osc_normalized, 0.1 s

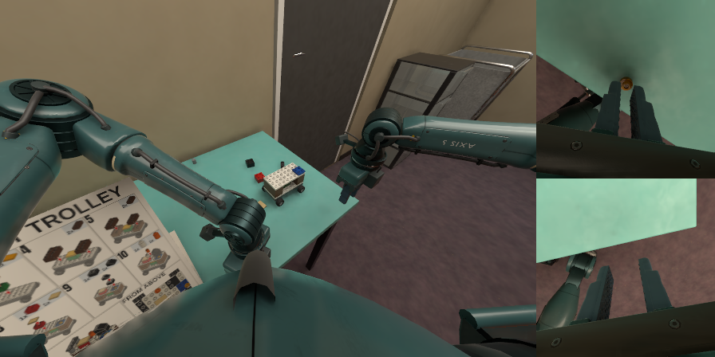R 410 -242 113, 0 -1 -100, 56 -83 1, 30. L 266 28 32, -1 0 -100, 86 -50 -1, 12. Base. Head -3 46. Camera 110 -4 500, 70 -4 -72, -5 -100 0

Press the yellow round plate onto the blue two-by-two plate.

[0.000, 0.000, 0.000, 0.000, 0.000, 0.000, 0.46, 0.001, 0.001, -0.016, 0.000, 0.000, 0.000, 0.77, 0.000, 0.000, 0.000, 0.000, 0.000]
